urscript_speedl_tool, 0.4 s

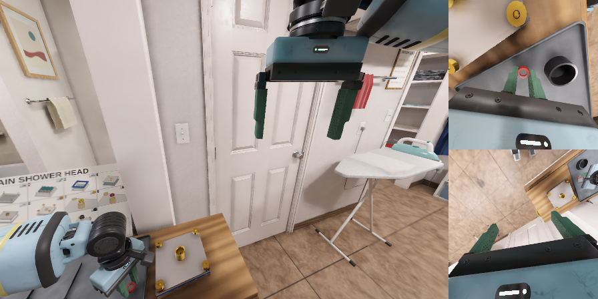R 117 60 236, 0 100 0, -100 0 3, 110. L -270 517 256, 0 100 1, -35 1 -94, 22. Base. Camera 547, 0 36 93, 100 0 0

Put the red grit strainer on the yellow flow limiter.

speedl(in_tool([0.000, 0.000, 0.000, 0.00, 0.00, 0.00]), a=5) # right
rq_move(0) # right
speedl(in_tool([0.058, -0.083, -0.128, -0.01, -0.01, 0.46]), a=5) # left
rq_move(255) # left
set_base([0.000, 0.000, 0.000])
